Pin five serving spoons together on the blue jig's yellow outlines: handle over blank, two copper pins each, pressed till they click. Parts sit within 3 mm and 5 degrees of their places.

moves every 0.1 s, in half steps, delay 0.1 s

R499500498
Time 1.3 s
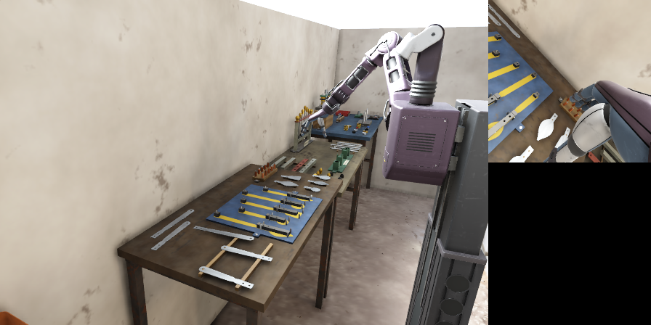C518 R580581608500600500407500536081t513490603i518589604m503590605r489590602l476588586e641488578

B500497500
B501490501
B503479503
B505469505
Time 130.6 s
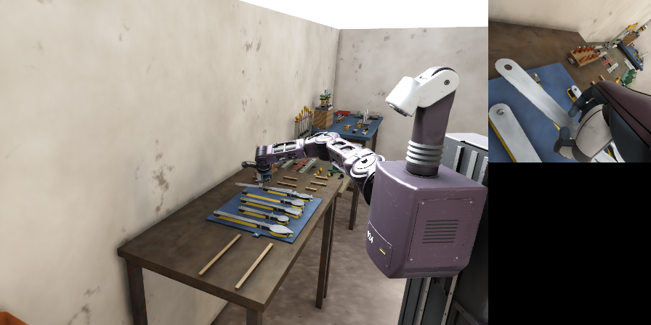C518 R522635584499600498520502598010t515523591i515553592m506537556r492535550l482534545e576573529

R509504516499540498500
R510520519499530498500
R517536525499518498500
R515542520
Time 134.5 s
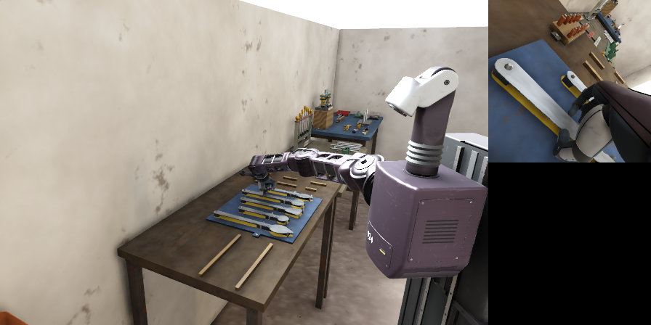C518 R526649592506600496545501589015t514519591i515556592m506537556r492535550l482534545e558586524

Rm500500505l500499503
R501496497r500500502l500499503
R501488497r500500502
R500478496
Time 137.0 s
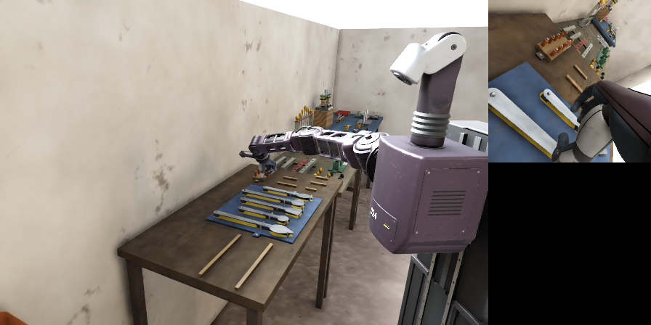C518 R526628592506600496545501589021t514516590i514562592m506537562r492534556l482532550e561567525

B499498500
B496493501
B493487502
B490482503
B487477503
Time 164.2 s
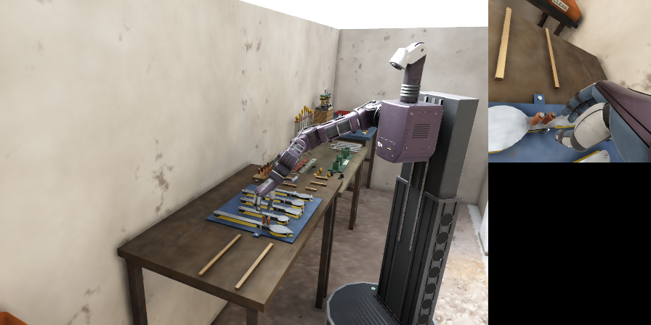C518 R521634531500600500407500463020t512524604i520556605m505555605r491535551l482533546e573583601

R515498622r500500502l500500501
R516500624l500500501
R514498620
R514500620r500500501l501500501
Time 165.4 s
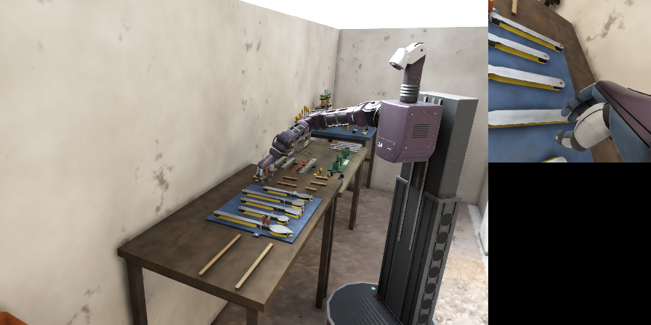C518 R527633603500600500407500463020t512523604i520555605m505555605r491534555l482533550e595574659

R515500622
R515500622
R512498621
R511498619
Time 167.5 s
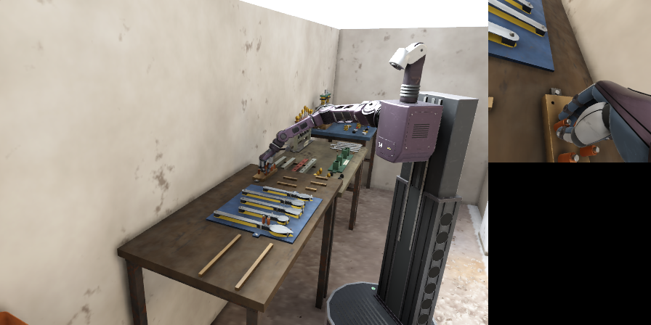C518 R532643659500600500407500463007t512529605i520548606m505548606r491534555l482533550e613570671

Rt501508497i499496498m500498498
Rt501513496i499493498m500497498r500500497l501500498
Rm500496498
R501496497
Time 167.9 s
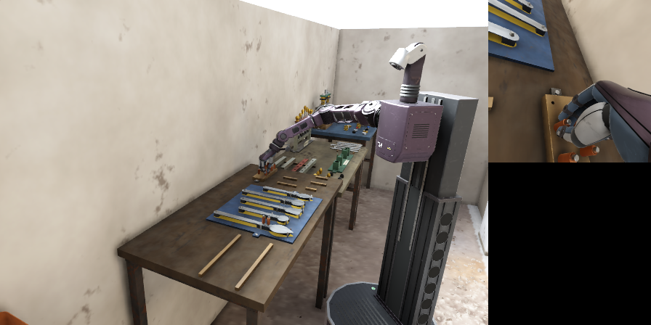C518 R532643659500600500407500463005t512530604i520547606m505547605r491534555l482533549e613570671

R501484497m499495498r500500498l500500498
R502468495i498493497r500500498
R502446484r500500498l500500498
R501436467t502511496r500500498l501501498
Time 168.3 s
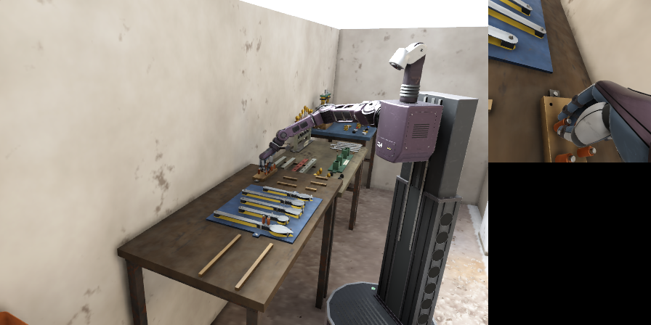C518 R533641658500600500407500463004t512531604i521547606m505546605r491534552l482533547e614568672

R502446432r500500498
R502468402t502512496i498492497r500501498l500501498
R500486383499500498500e478502490
R500496378e467506484
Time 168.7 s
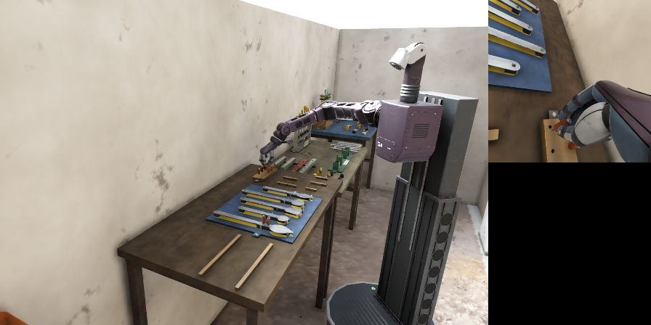C518 R533631648500600500407500463003t512531604i521547606m505546605r492534549l482534544e615565673

R500498378r500501498l500501499
R503500379
R503500379
R501500380
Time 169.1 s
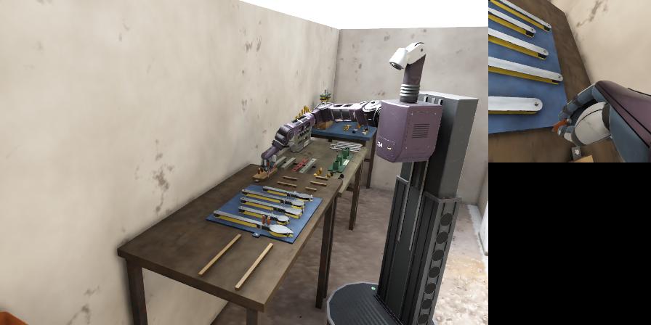C518 R533630624500600500407500463003t512531604i521547606m505546605r492535547l482535543e607568669

R501500380
R502498377
R503498379e441524443
R501498380
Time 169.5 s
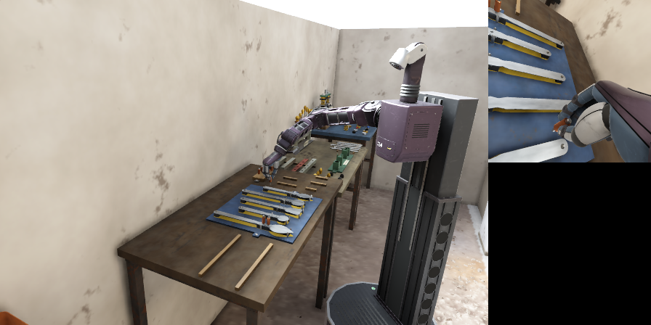C518 R533631601500600500407500463003t512531604i521547606m505546605r492536547l482535543e597574660

R501500380
R503500379
R504500381
R501498380e450518408
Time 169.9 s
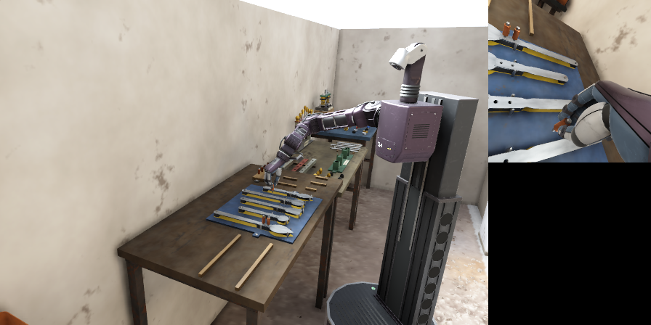C518 R534631577501600500407501463003t512531604i521547606m505546605r492536547l482535543e586579646

R501498380e455514404
R502500382501500502500e462512401
R504506392
R503514410
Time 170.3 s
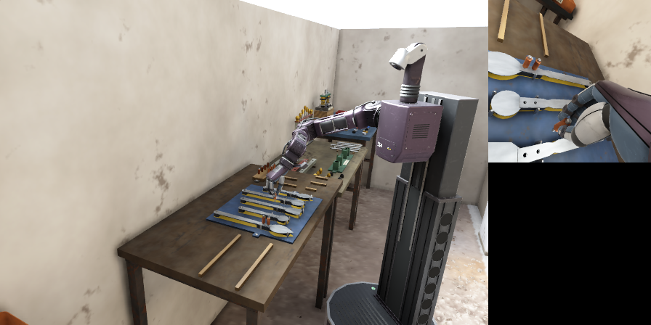C518 R534631554501600500407501463003t512531604i521547606m505546605r492536547l482535543e577582628

R503524440t503511497i497491497r500501500
R503526466
R503518488
hold
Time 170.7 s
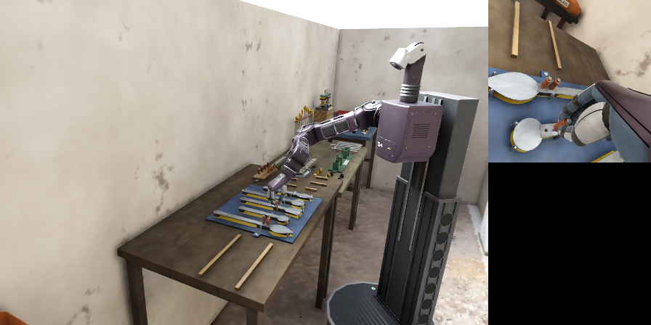C518 R534635541501600500407501463004t512531604i520547606m505546605r492536547l482535543e575586615

R502500499
hold
hold
R501504497t502512496i498490496
R501508497
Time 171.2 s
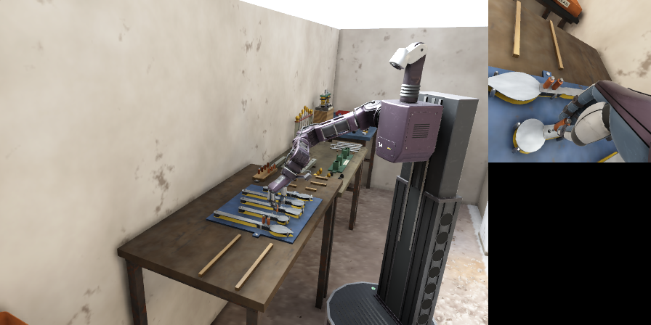C518 R534636541500600500407500463004t512531605i520548606m505546605r492536547l482535543e575586615

R501510497t502513495
R503508497
R504508498
R502508499
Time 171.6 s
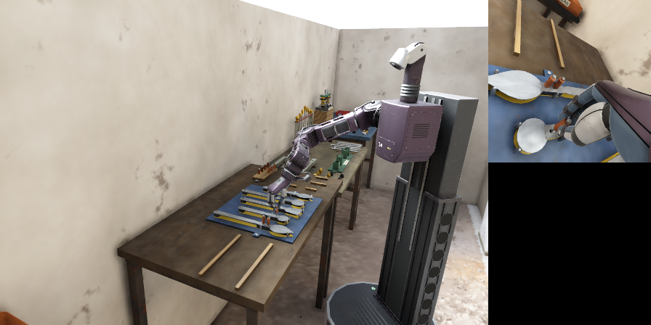C518 R534638540500600500407500463003t512531604i520547606m505546605r492536547l482535543e576587614

R502512499
R502514499
R504516498
R504516500
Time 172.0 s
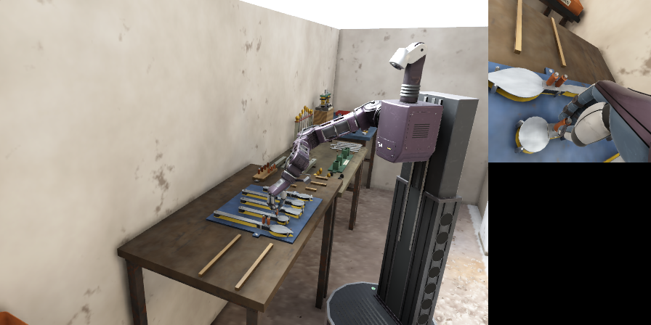C518 R534639541500600500407500463003t512531604i520547606m505546605r492536547l482535543e576588614

R504512498
hold
hold
R502504499t501506498i499495498m500498499
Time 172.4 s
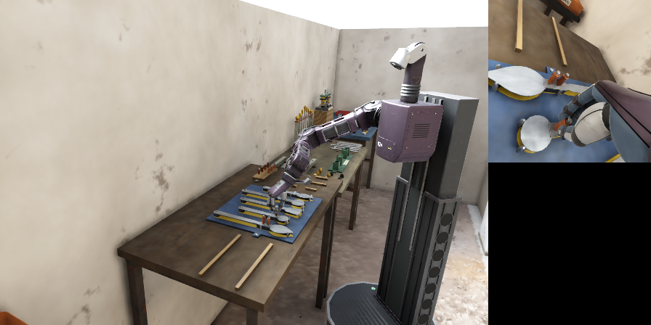C518 R534641541500600500407500463003t512531604i520547606m505546605r492536547l482535543e577589614

R503500501t500501500i500499500m500500501
R502498499t500498500i500502500m500502500
R504494498t500496500i500504500m500504500
R503482501t500493500i500508500m500508500r500500501l500500501
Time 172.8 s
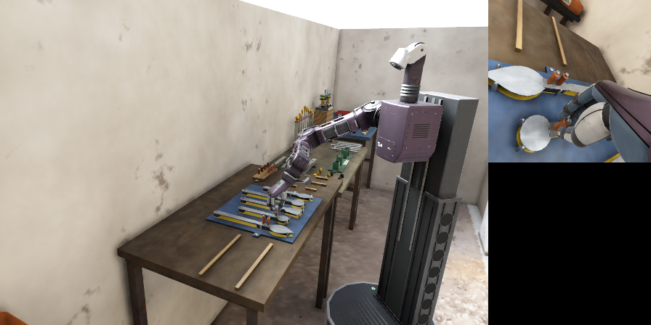C518 R534640541500600500407500463007t511529604i520549606m504547605r492536547l482535543e576589614

R502468506t501494500i500508499m500509500r500500503l500498504
R500460526t501497500i500504499m501505500r500499504l500499503e494472531
R498462551i500500499r500498506l501498504
R496474582i500499500l500500502
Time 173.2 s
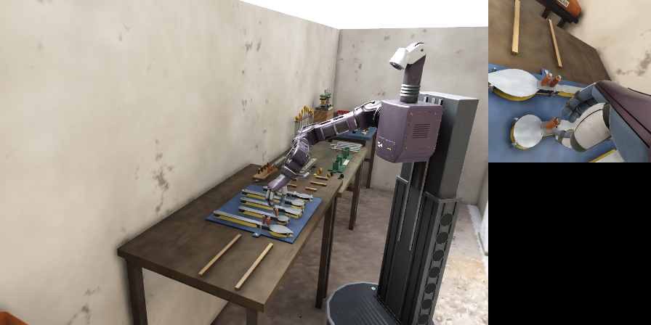C518 R534635544500600500407500463020t512523604i520556605m505556605r492536551l482534546e576586616

R494488603r500499503
R494496613l500500501
R492498614r500500501l501499502
R494500613e541478587
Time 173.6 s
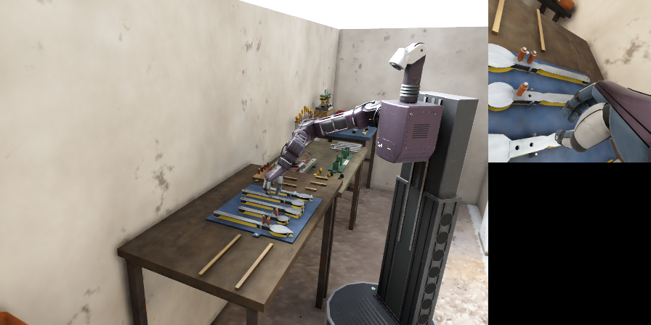C518 R532632564500600500407500463020t512523604i520556605m506556605r492534555l482533548e579582633

R494500613e544472583
R494498613l500500501e546468578
R493498616
R492500614
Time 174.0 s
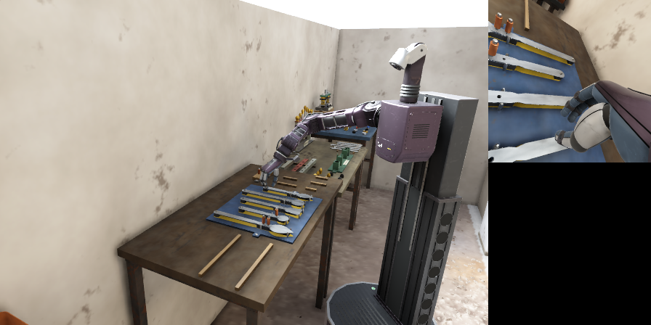C518 R530632586500600500407500463020t512523604i520556605m506556605r492534555l482533550e588577649

R493500616
R492500614
R492498614
R492498614
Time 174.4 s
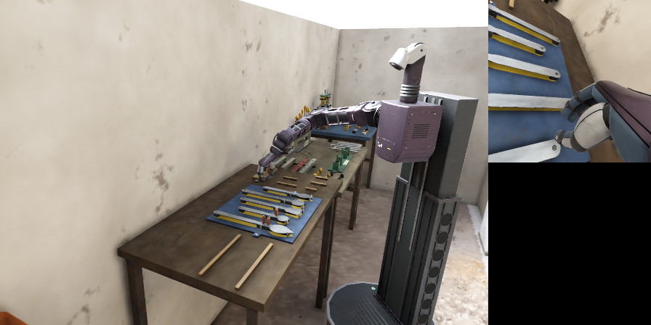C518 R528632609500600500407500463020t512523604i520556605m506556605r492534555l482533550e597573661

R492498614
R494498613
R493498612
R492500614
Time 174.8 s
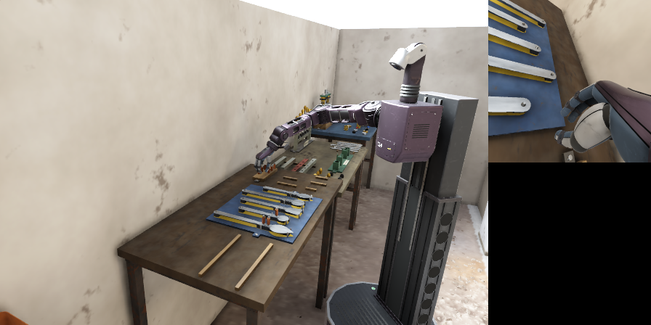C518 R526632632500600500407500463020t512523604i520556605m506556605r492534555l482533550e605569667

R492502614
R492504610
R494512603
R495532576
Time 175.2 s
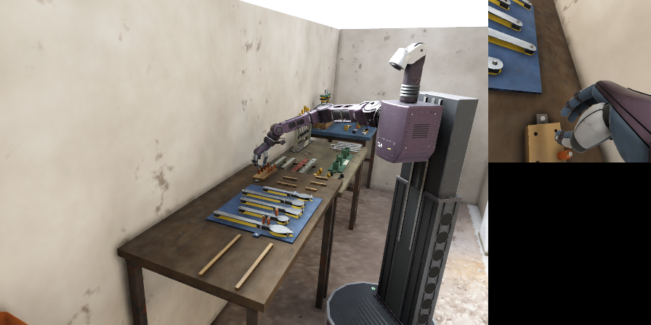C518 R524633655500600500407500463020t512523604i520556605m506556605r492534555l482533550e608568669

R498548546
R499548518
R500536504e486514488
R501520497
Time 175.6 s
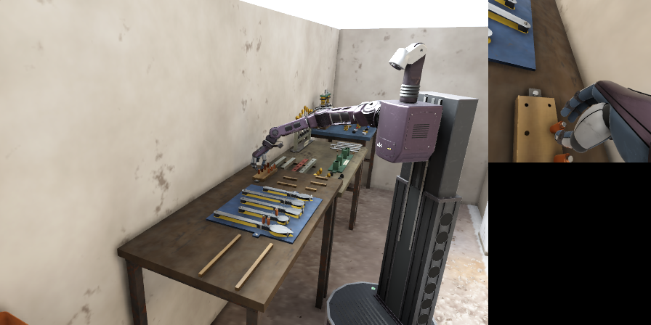C518 R524641664500600500407500463020t512523604i520556605m506556605r492534555l482533550e606573667

hold
hold
hold
Rt500504500i500495500m500495500
hold
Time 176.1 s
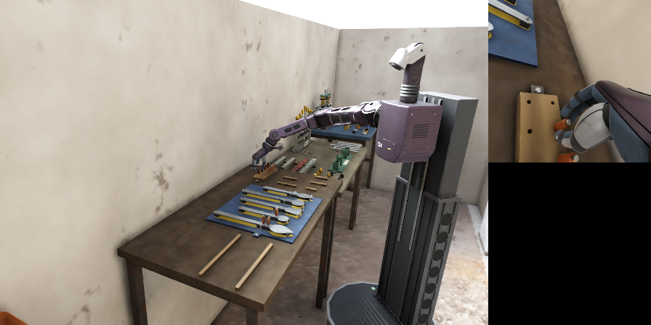C518 R524643663500600500407500463019t512524604i520555605m506555605r492534555l482533550e605573666

Rt500504500i500495500m500495500
Rt500504500i500495500m500495500
Rt500504500i500495500m500495500
Rt500504500i500494500m500495500
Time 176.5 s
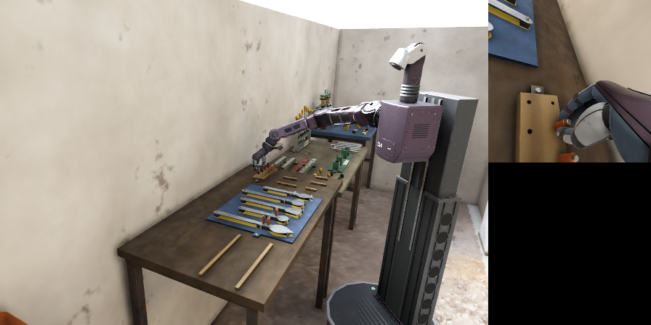C518 R524643663500600500407500463008t512528604i520549606m506549605r492534555l482533550e605573666

Rt500501500i499499500m500499500
Rt501506498i499498499m500498499l500500499
Rt502511496i498496498m499496497r500500498l500500498
Rt502513495i499494497m499495497l501500498
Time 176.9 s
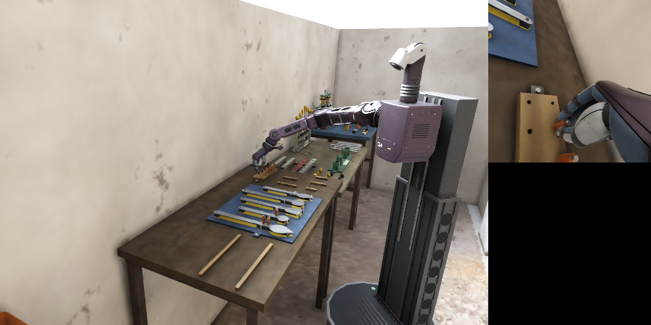C518 R524643663500600500407500463006t512529605i520548606m506547606r492534555l482533550e605573666

R503492497t501511496r500500498l501500498
R503476497t501511497i499492498m500495498r500500498l501500498
R502456490i498492498r500500498l500500498
R501438476r500500498l500500498
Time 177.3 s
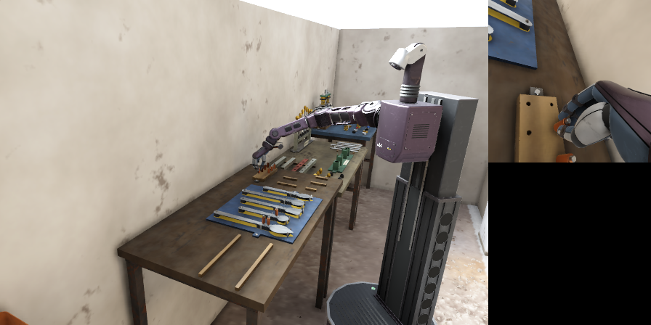C518 R524641663500600500407500463004t512531604i521547606m505546605r492534552l483533547e606573667

R503440446
R505458413r500500498l500500498
R507480388
R507492378i498492497r500500498l500501498
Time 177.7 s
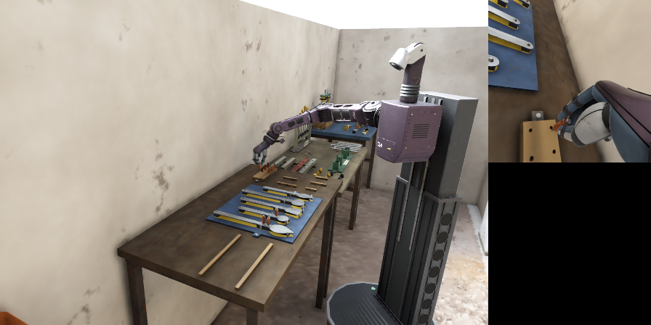C518 R524631651500600501407500463004t512531604i521547606m505546605r492534550l482533545e608567669

R507498378
R507500378
R506498376t502511496r499501499l500501499
R504498377e459512470
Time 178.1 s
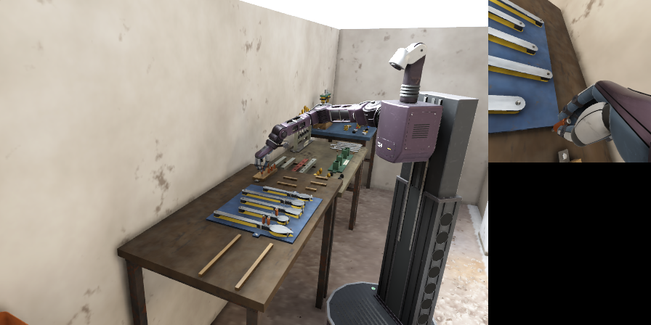C518 R526631628500600500407500463004t512531604i521547606m505546605r492534548l482534543e605568667

R505498378e454512463
R507498378
R507498378r500501499
R507500378
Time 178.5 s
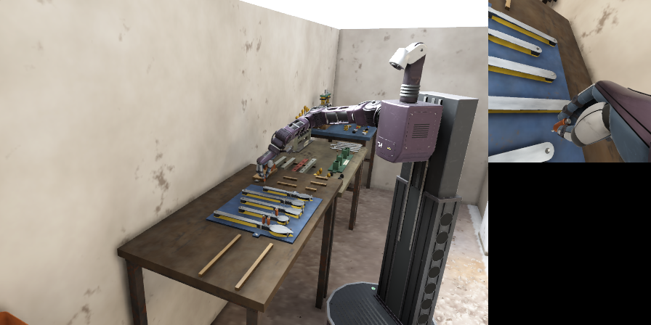C518 R527631604500600500407500463004t512531604i521547606m505546605r491535548l482535543e596571660

R507500378
R507500378
R507498378e448516424
R507498378
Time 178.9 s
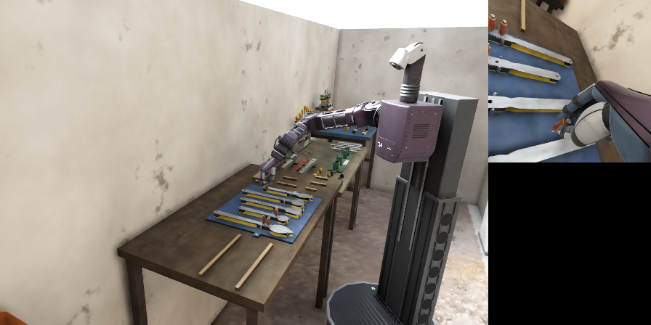C518 R528631580500600500407500463004t512531604i521547606m505546605r491536547l482535543e586576648

R507498378
R507500378
R506504387
R507510399
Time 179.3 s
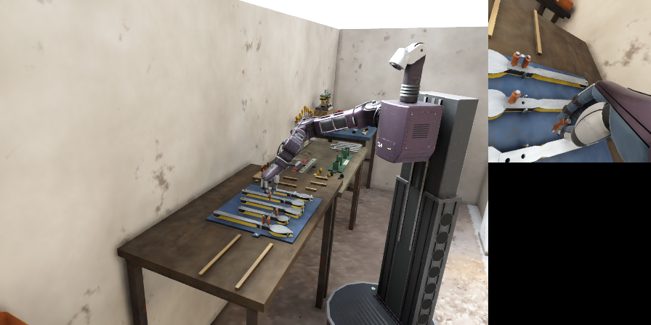C518 R529631557500600500407500463004t512531604i521547606m505546605r491536547l482535543e577580630

R507518423
R506526452e494512455
R503524477
hold
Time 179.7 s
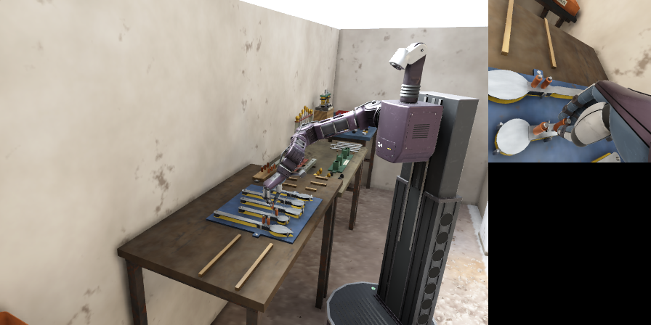C518 R530635543500600500407501463004t512531604i521547606m505546605r491536547l482535543e575583616

hold
hold
hold
Ri497491496r500501500
R501502497
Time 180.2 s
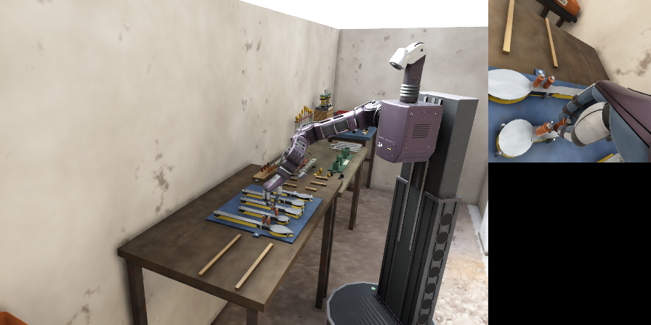C518 R530636543500600500407500463004t512531604i521547606m505546605r491536547l482535543e575584615

R501504497t502512496
R501508497
R501508497
R501508497
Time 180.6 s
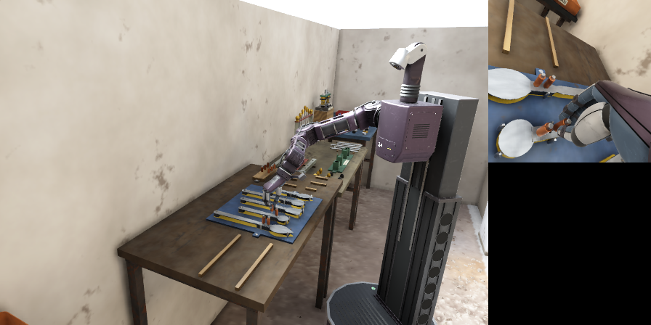C518 R529637543500600500407500463004t512531604i520547606m505546605r492536547l482535543e575584615

R502508499
R504510498
R504514500
R504514498
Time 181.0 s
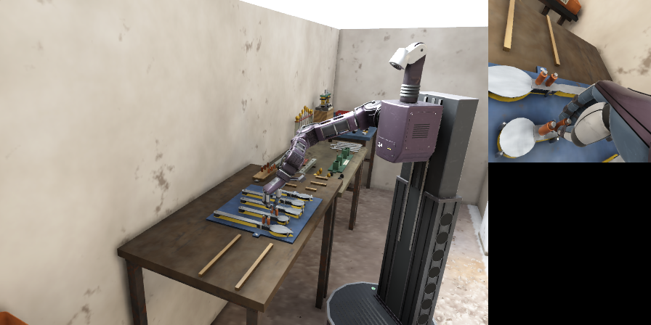C518 R529639543500600500407500463004t512531604i520547606m505546605r492536547l482535543e575585615

R504518500
R504518498
R504514498
hold
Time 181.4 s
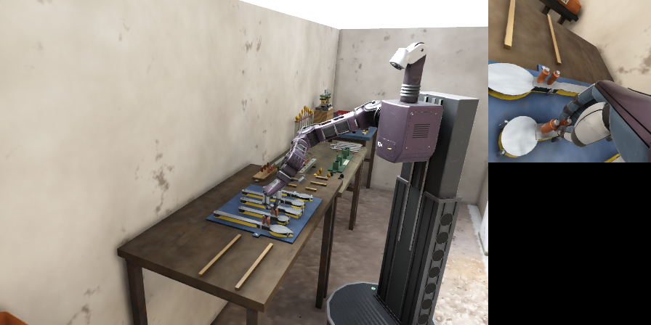C518 R529640543500600500407500463004t512531604i520547605m505546605r492536547l482535543e575586615

hold
R504506498t501506498i499495498m500498499
R504500498t500499500i500499500m500499500
R502498499t500498500i500502500m500502500
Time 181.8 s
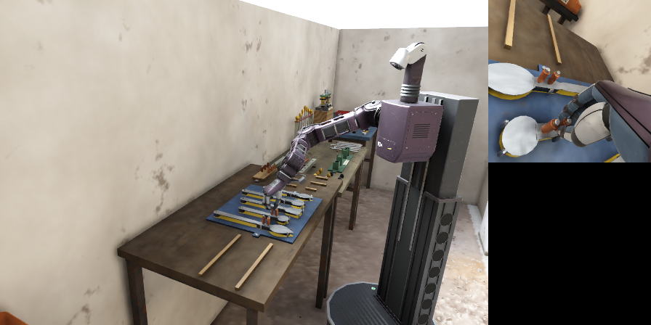C518 R530640543500600500407500463004t512530604i520548606m505546605r492536547l482535543e575586615

R502494499t500496500i500504500m500504500
R503482501t500494500i500508500m500508500r500500501l500500501
R503466507m500508500r500498505l500499504
R503460532t501497500i500504499r500499503
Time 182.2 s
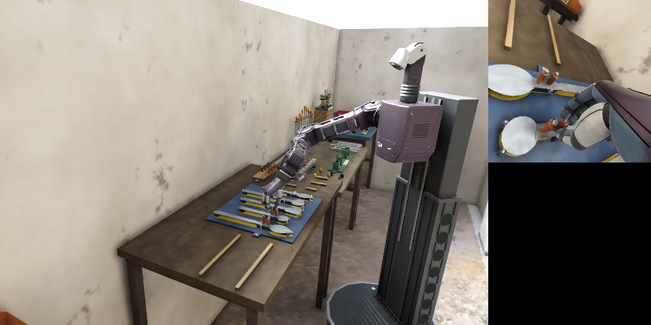C518 R530638543500600500407500463016t512525604i520554606m505552605r492536548l482535543e575586615

R503462558m500502500r500498503
R501476589i500499500m500500501r500498503l501498503e515476583
R502488608l501499503e525476594
R502498618r500500502e535478598
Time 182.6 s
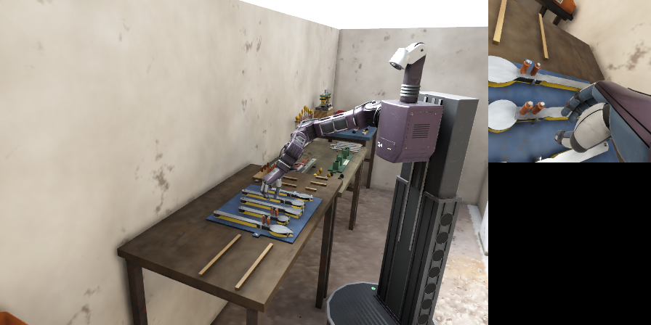C518 R530632556500600500407500463020t513523604i520555605m505555605r492533553l482532548e576582625

R502498618r500500501
R502498617r500500501l500500501
R501498619r500500501
R502500618
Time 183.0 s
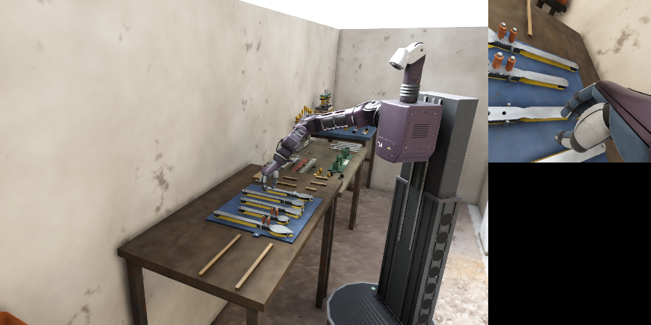C518 R529632580500600500407500463019t513523604i520555605m505555606r492533554l482532549e584578644

R502500618
R502500617
R500500617
R501500619
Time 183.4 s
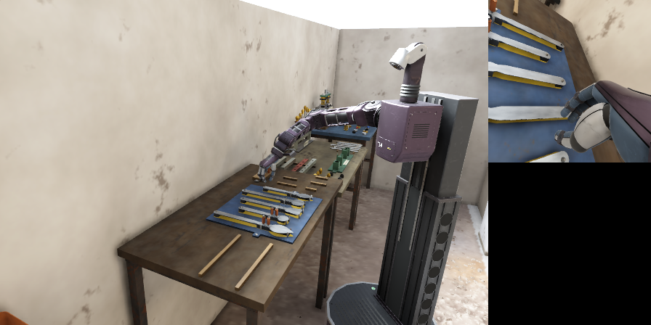C518 R529632603500600500407500463019t513523604i520555605m505555606r492533555l482532550e595574658

R501498619
R501498619
R502498617
R501498619
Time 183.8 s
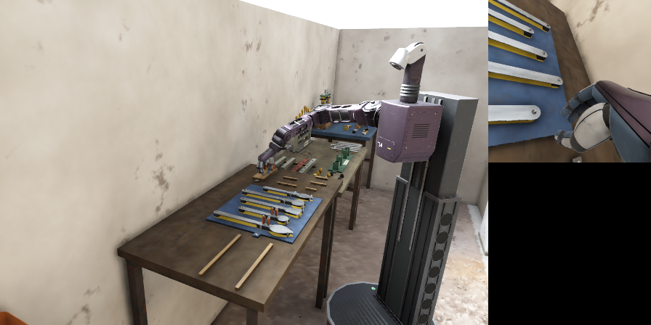C518 R529632627500600500407500463019t513523604i520555605m505555606r492533555l482532550e605569667

R501498619
R501500619
R502500618
R501504615
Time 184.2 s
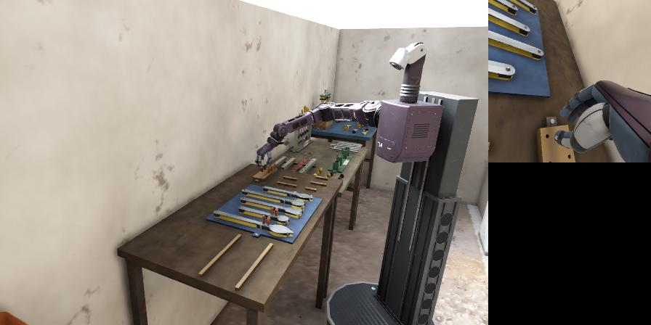C518 R529632651500600500407500463019t513523604i520555605m505555606r492533555l482532550e611566671

R501510610e492506497
R500530582
R500546552
R502552521
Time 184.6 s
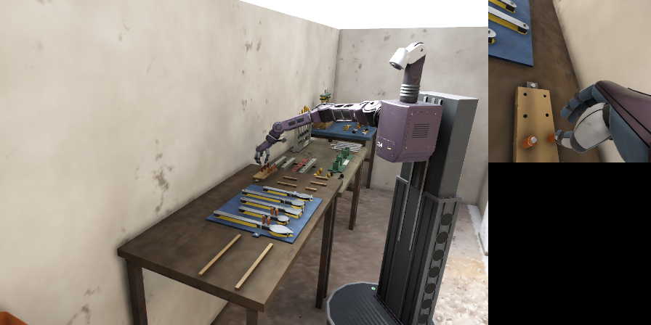C518 R528636670500600500407500463019t513523604i520555605m505555606r492533555l482532550e611567671

R501540506
R501520497
hold
hold
